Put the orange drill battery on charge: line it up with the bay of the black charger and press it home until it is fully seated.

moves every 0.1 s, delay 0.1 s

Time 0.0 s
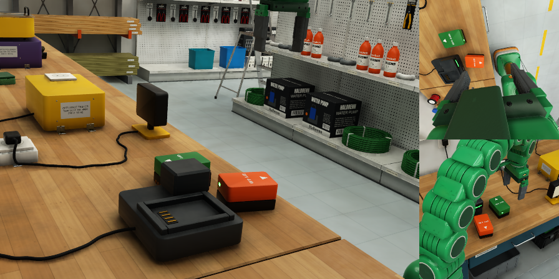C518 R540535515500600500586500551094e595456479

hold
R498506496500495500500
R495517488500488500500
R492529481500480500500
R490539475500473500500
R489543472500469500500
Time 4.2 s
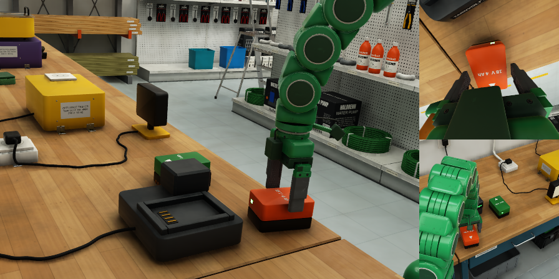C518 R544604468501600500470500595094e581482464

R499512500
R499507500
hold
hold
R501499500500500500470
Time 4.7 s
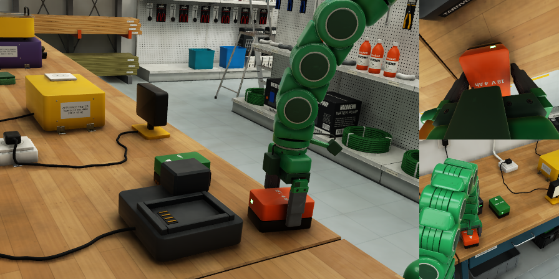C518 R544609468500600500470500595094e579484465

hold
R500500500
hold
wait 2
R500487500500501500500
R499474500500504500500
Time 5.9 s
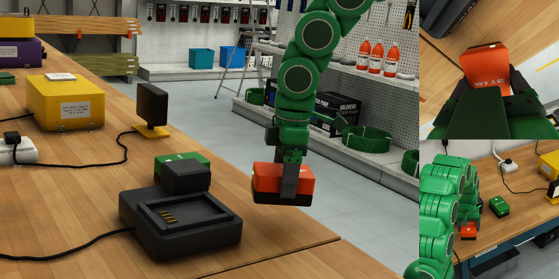C518 R543592468501600500509500600078e587474457

R488474496500533500500
R487478495500532500500
R485481494500531501500
R483483493500532501500
R481485492500532500500
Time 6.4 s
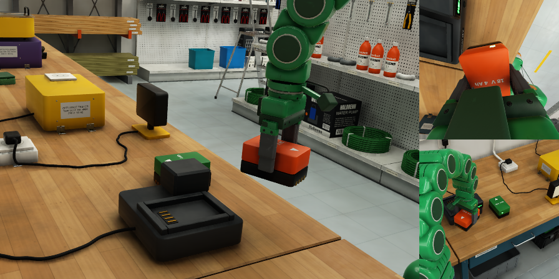C518 R537581465500600500560500580078e586471447

R480488492500531500500
R480490492500531500500
R478491491500532501500
R479494491500532501500
R479495491500532500500
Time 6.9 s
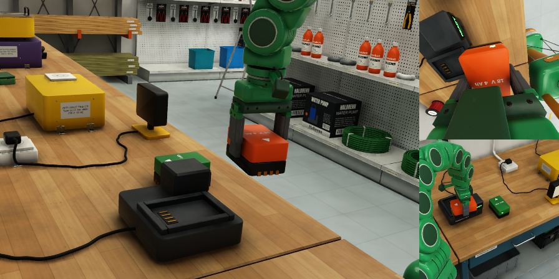C518 R526575460500600500595500531078e579474437

R478497491500531500500
R478499491500532501500
R477499490500532501500
R477500490499531501500
R476501490500531501500
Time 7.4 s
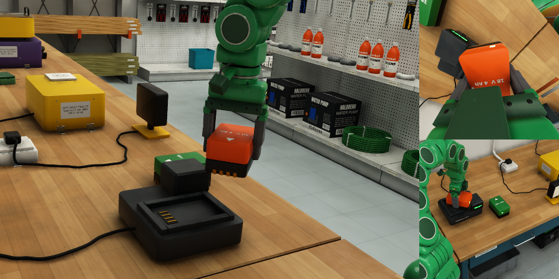C518 R514574454500600500596500471078e571480430

R475501490500532501500
R476504490500532500500
R477505491499529500500
R480506492499524501500
R483506493500516501500
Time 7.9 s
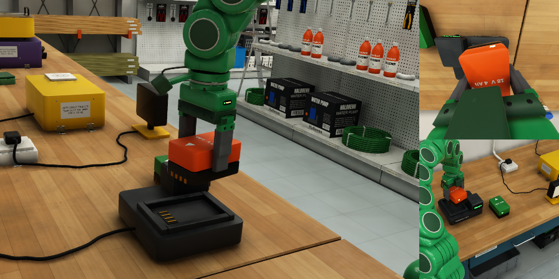C518 R501578447501600500560499420078e560488430

R487506496500508501500
R494503499500503501500
hold
hold
R500498501
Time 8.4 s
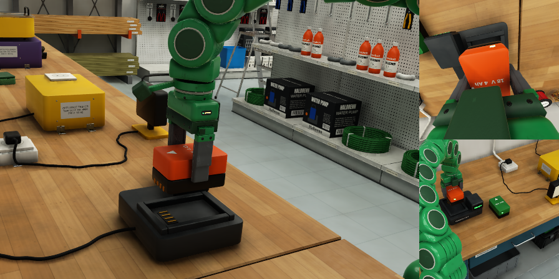C518 R496580445500600500551500414078e558490431

R500500500
R500508499
R500516499
R501521499
R501521498
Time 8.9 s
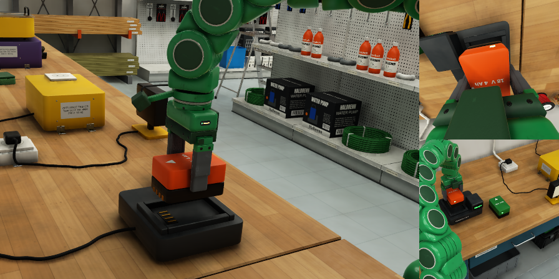C518 R496586445500600500551500414078e557492430

R500518498
R499514499
R500510500
R501509500
R502509500
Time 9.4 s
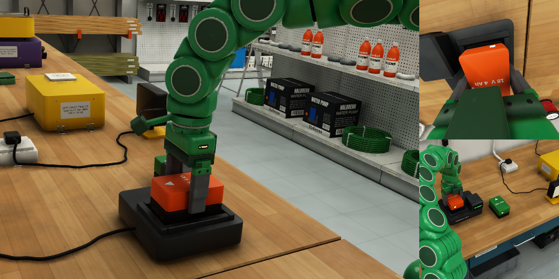C518 R496595444499600500551500414078e555498429

R502509500
hold
R502507500
hold
hold
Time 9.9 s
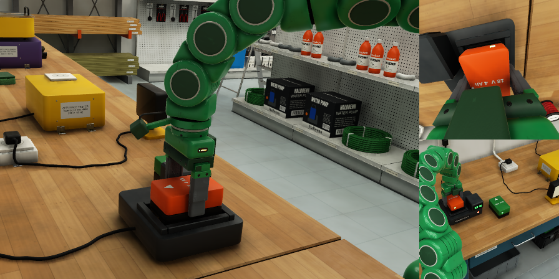C518 R496596444500600499551500414078e554499429

R502504500
R502503500500500500514
hold
hold
hold
R500496500
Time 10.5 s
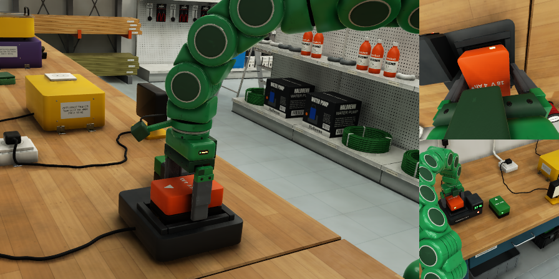C518 R496597444500600499551500414092e554499429

R500486500
R500474500
R500462500
R499455500
R499456500
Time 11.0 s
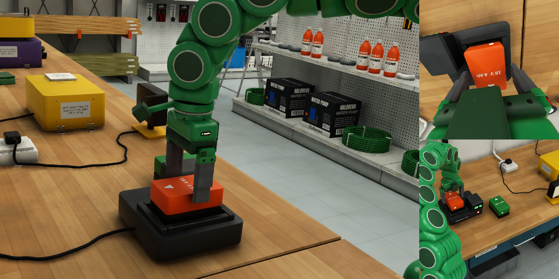C518 R496586444499600500551500414092e557493429

R500464500
R500480500
R500493500
hold
hold
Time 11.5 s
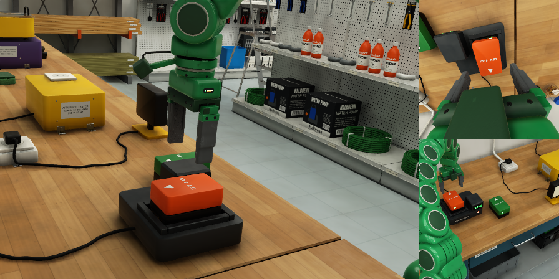C518 R496571444500600500551500414092e560486432

hold
hold
hold
hold
hold
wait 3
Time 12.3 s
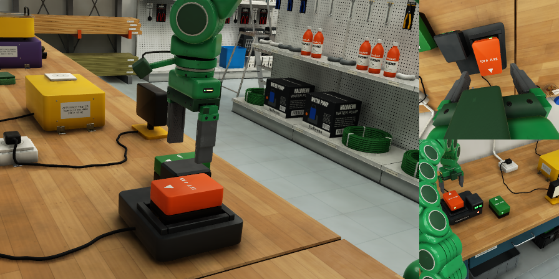C518 R496571444500600500551500414092e560486432

hold
hold
hold
hold
hold
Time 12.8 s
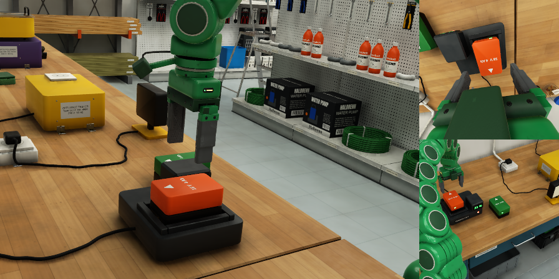C518 R496571444500600500551500414092e560486432

done
